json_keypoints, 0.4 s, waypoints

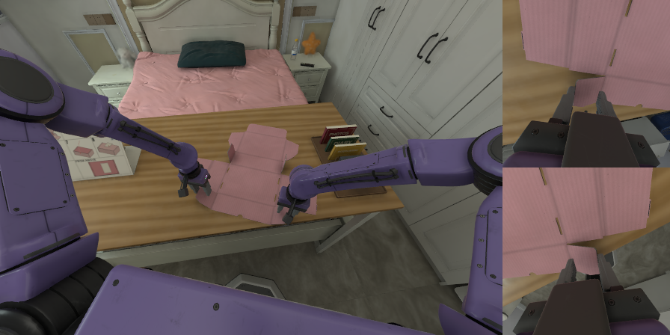R 408 -66 56, 1 8 -100, -8 -99 -8, 43. L 432 267 57, -1 -8 -100, -7 -99 8, 43. Base. Head 10 53. Camera 121 13 681, 59 11 -80, 18 -98 0
{"right": {"points": [407.2, -75.9, 175.4, 410.3, -35.0, 58.4, 405.5, -97.2, 53.2]}, "left": {"points": [432.9, 276.9, 176.6, 429.5, 235.8, 59.6, 434.2, 298.1, 54.4]}, "base": [0.0, 0.0, 0.000], "head": [0.183, 0.932]}

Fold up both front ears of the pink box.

{"right": {"points": [411.3, -22.6, 203.8, 414.9, 19.9, 87.8, 410.2, -39.5, 81.3]}, "left": {"points": [429.0, 224.6, 204.4, 425.6, 181.8, 88.4, 430.1, 241.7, 81.9]}, "base": [-0.1, 0.0, 0.000], "head": [0.185, 0.932]}
